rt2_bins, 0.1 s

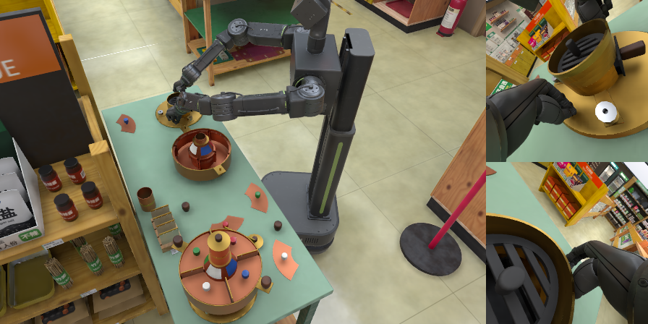R 650 -201 29, 0 0 -100, 75 -66 0, 34, tips 12 16 104, 20 62 105, 5 63 106, -8 34 56, -18 32 50. L 636 -21 20, 1 0 -100, -88 48 0, 0, tips 12 -40 102, 19 -37 104, 5 -40 104, -8 -36 47, -19 -35 43. Base. Camera 246 1269 1170, 4 -68 -74, -100 -7 1

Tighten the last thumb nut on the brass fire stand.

0 128 127 134 128 128 127 149 128 128 128 128 128 128 128 128 128 128 128 128 128 128 128 128 128 136 128 128 128 255 127 145 133 130 114 131 129 114 131 128 128 130 128 129 130 128 128 128
